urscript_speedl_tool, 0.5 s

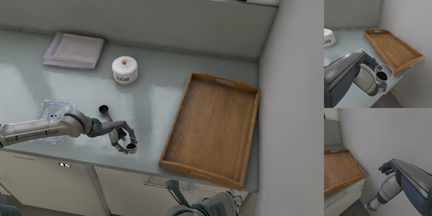R 136 801 275, -4 93 37, 96 -7 28, 93, tips 15 -10 122, 21 103 119, 4 105 123, -13 105 119, -28 101 98. L -99 1015 553, 57 68 -46, -51 -14 -85, 35, tips 15 -16 122, 24 -67 123, 7 -65 123, -8 -31 75, -18 -31 67. Camera 1119, 1 82 57, 100 -1 0

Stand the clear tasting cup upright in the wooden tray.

speedl(in_tool([0.000, 0.000, 0.000, 0.00, 0.00, 0.00]), a=5) # right
rq_move(0) # right
set_thumb([0.000, 0.000, 0.000]) # right
set_index([0.000, 0.000, 0.000]) # right
set_middle([0.000, 0.000, 0.000]) # right
set_ring([0.000, 0.000, 0.000]) # right
set_little([0.000, 0.000, 0.000]) # right
speedl(in_tool([0.011, -0.008, -0.001, 0.01, 0.01, -0.01]), a=5) # left
rq_move(199) # left
set_thumb([0.000, 0.000, 0.000]) # left
set_index([0.000, 0.000, 0.000]) # left
set_middle([0.000, 0.000, 0.000]) # left
set_ring([0.000, 0.000, 0.000]) # left
set_little([0.000, 0.000, 0.000]) # left
